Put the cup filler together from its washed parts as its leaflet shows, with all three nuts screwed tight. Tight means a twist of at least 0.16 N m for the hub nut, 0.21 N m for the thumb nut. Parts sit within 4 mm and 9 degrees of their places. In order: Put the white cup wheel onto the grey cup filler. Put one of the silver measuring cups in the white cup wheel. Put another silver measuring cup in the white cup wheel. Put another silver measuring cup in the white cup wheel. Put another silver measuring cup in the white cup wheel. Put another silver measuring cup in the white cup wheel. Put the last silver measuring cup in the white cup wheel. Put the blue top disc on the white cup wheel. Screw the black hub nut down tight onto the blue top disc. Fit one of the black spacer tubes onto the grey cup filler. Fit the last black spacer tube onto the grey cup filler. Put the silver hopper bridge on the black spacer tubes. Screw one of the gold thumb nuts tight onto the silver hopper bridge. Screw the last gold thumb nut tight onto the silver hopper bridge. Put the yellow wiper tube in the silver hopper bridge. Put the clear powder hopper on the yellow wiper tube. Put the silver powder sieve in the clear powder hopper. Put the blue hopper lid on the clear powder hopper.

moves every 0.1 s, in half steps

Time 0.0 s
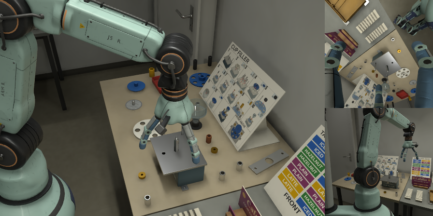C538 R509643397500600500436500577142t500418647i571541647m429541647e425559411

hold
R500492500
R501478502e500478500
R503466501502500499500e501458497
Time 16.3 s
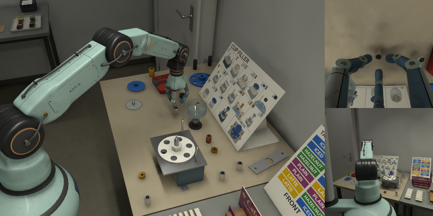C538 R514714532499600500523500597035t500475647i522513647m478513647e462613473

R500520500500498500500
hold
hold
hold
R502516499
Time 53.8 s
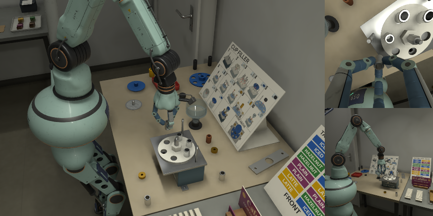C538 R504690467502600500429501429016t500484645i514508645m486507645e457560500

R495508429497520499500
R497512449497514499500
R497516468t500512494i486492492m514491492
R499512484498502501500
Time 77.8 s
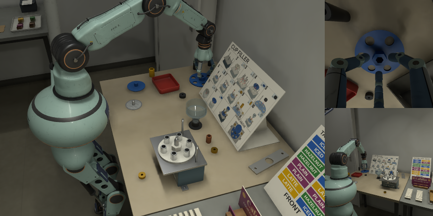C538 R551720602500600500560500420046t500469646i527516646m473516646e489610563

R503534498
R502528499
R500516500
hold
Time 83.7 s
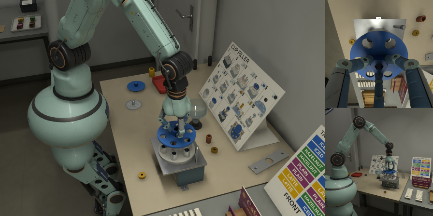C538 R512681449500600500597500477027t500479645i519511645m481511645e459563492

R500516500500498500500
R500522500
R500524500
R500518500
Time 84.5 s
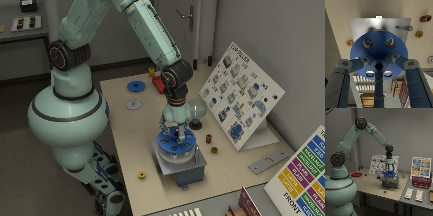C538 R512688449500600500598500478027t500479645i519511645m481511645e462566490

R500502500
hold
hold
R500508500
R500518500
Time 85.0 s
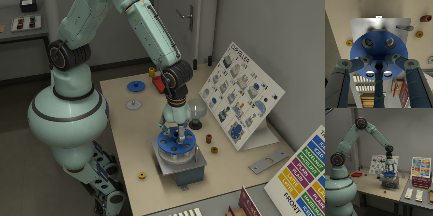C538 R512688449501600500598500478027t500479645i519511645m481511645e462566489

R500526500
R500524500
R500514500
hold
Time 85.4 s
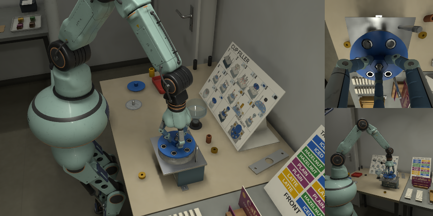C538 R512693449500600500598500478027t500479645i519511645m481511645e464568488

hold
Rt500509496i488492494m512492494
Rt500499500i499500500m501500500
Rt500498500i502501500m498501500
Rt500496500i503502500m497502500
Ri503502500m497502500
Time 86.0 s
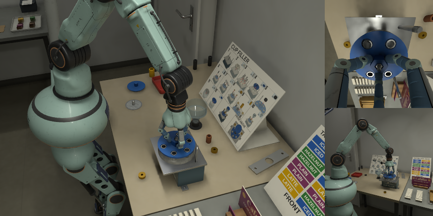C538 R512693449500600500598500478033t500475645i521512646m479512646e464568488

R500502500
Rt500498500i502501500m498501500
Rt500498501i502501501m498501501
Rt500497501i502501501m498501501
hold
Rm498501500
hold
Rm498501500
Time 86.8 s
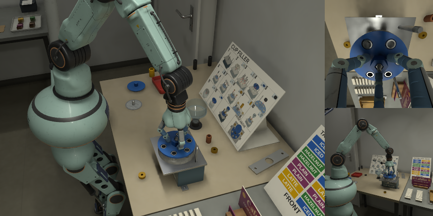C538 R512693449500600500598500478041t500471646i524514647m475514646e464568488

R498490501i501501500m499500500
R501474504
R501456516
R502440535500498500500
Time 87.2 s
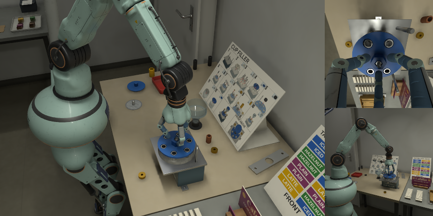C538 R512688451501600500598499478043t500471646i525515647m474514646e462566490

R506436559500496500500
R508444579500494500500
R510454593501494502500t500498500i502501500m499501500
R511462601501494502500
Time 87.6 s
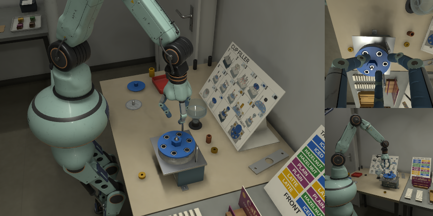C538 R514675467501600500598499482043t500471646i526515647m474515646e454559502

R511472604501494502500
R510482607500494500500
R510492607502494499500
R512502606503492501500
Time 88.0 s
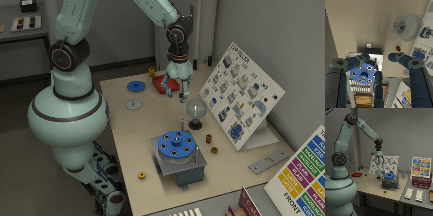C538 R516671490501600499599499486046t500469646i527516647m473515647e450555512

R512516606
R514528605503494501500
R511538601502492499500
R510548600502494499500
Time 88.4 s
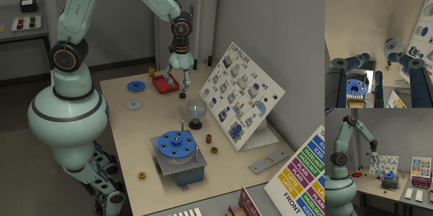C538 R518676513500600499600500491046t500469646i527516647m473515647e453556518

R510554593503494501500
R511562590503494501500
R511568587502494499500
R511572583502494499500
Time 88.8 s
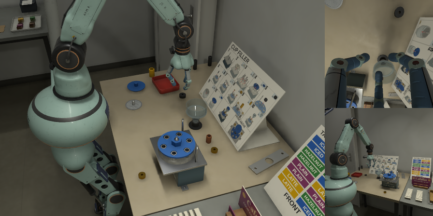C538 R520689532500600499600500496046t500469646i527516647m473515647e462562525

R511574583502494499500
R509574581502494499500
R508574579502494499500
R509572576502494499500
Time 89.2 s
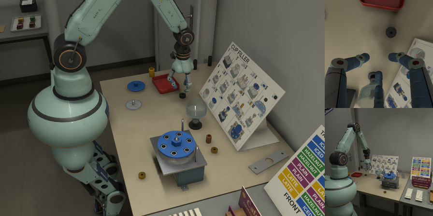C538 R522705550500600499600500500046t500469646i527516647m473515647e473572536

R508564568502494499500
R507556556502496499500
R504546541
R504538527502498499500
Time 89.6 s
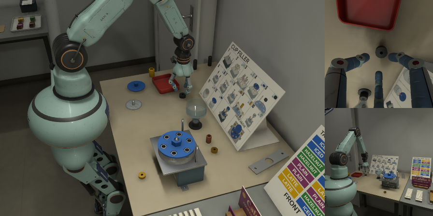C538 R523717562500600499600500503046t500469646i527516647m473515647e480581544

R502526513
hold
R500502500
hold
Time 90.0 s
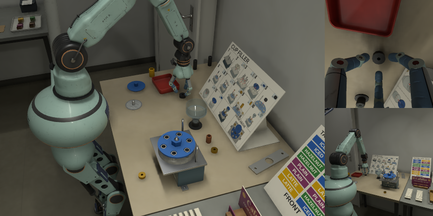C538 R524720564501600500600499504046t500469646i527516647m473515647e481584546

hold
R500508500500488500500
R498516501500476500500
R498520501500474500500
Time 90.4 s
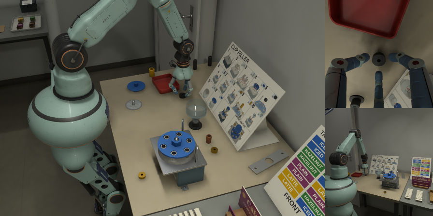C538 R523723564501600500599499515046t500469646i527516647m473515647e482585546

R500520500500476500500
R500520500500482500500
R500518500
R500510500
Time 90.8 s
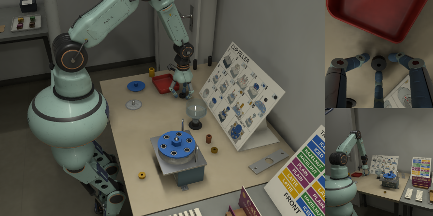C538 R523727564500600500597500525046t500469646i527516647m473515647e484588547

hold
hold
Rt500511500i489494500m510494500
hold
Ri492495500m508496500
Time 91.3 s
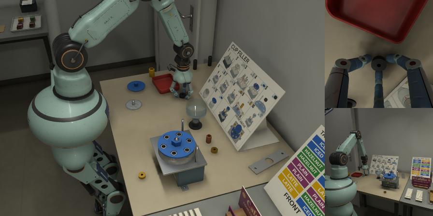C538 R523727564501600500597499525032t500477647i521512647m479512647e484588547

Rt500504498i494496497m506497497
Rt500509495i488493493m513493493
Rt500515493i481489489m519489489
hold
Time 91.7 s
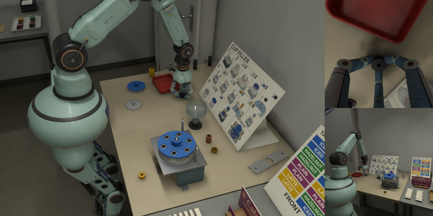C538 R523727564500600500597499525028t500478646i519511646m481511646e484588547

hold
R500484493
R499466484500496500500
R496452469500488500500
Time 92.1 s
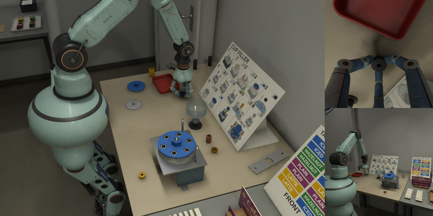C538 R523723563501600500597499526027t500479646i519511646m481511646e482585545

R494444453499482503500
R496434437499478503500
R493428427500474500500
R491428424500474500500
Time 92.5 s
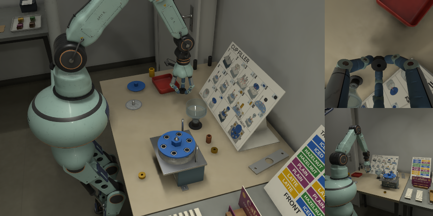C538 R522709550500600501591500542027t500479646i519511646m481511646e475574536

R491428426498474501500
R492428425498472501500
R493426422498472501500
R493430422498474501500
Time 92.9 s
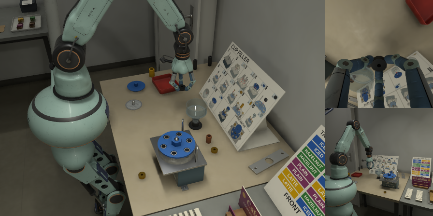C538 R520693533500600501581500559027t500479646i519511646m481511646e465564526

R491432419498474501500
R491440416498474501500
R492444411498472501500
R491452406498472501500
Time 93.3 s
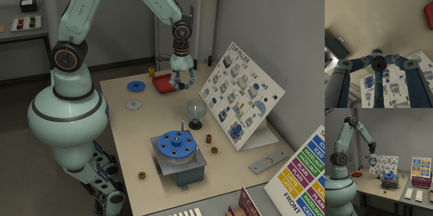C538 R519680515500600501567500574027t500479646i519511646m481511646e455557518

R492460404498472501500
R491472399498474501500
R491480395498474501500
R492494396497474499500m517489491
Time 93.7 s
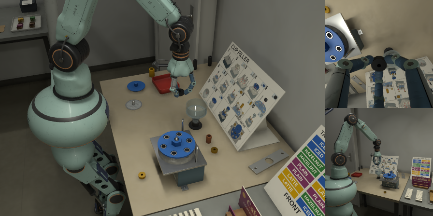C538 R516673493499600501550500587027t500479646i519511646m481511646e451556512

R492506396497472499500
R489514396498472501500
R491520395498474501500
R493522401497476499500
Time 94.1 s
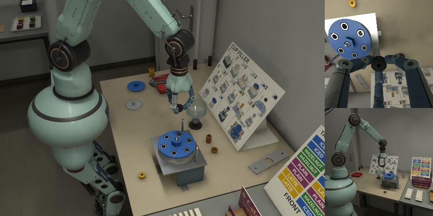C538 R514675470499600501531500595027t500479646i519511646m481511646e455558503

R493522408497476499500
R493520422497478499500
R493520437497484499500
R495520455498490501500
